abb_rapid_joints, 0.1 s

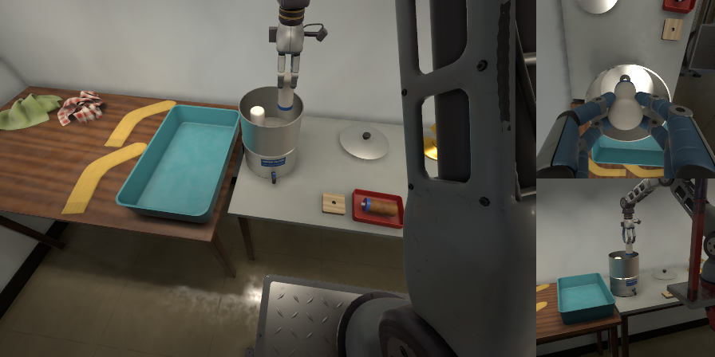R joints -20 40 78 0 63 -165, 840 227 362, 0 0 -100, -100 -9 0, 25, tips 19 -21 146, 18 20 146, -18 22 146, -18 -22 146. Torso joints 509. Base. Camera 227 200 729, 57 8 -82, 13 -99 0
MoveAbsJ [-20.4,39.7,77.6,-0.2,62.7,-164.7], vmax, fine, tool0;
g_MoveTo 25.1;
Set_thumb [19.2,-20.6,146.0];
Set_index [18.4,20.5,146.2];
Set_middle [-18.4,21.7,146.1];
Set_ring [-18.4,-22.4,146.1];
Set_torso [509.0];
Set_base [0.0,0.0,0.0];

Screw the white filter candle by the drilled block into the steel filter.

MoveAbsJ [-20.4,42.0,79.9,-0.2,57.9,-164.7], vmax, fine, tool0;
g_MoveTo 10.4;
Set_thumb [18.2,1.0,136.3];
Set_index [18.4,-10.3,131.3];
Set_middle [-18.4,-10.1,131.2];
Set_ring [-18.4,8.4,132.1];
Set_base [0.0,-0.2,0.0];
